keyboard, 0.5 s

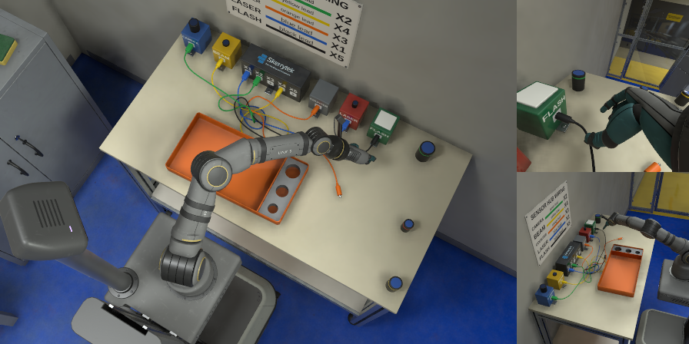R 267 1537 613, 33 84 44, 79 1 -61, 29, tips 13 11 105, 13 68 105, 5 36 62. Base. Camera 1619, -3 94 34, 100 3 0

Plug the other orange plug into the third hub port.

> a21 f2 s21 k2 e19 j2
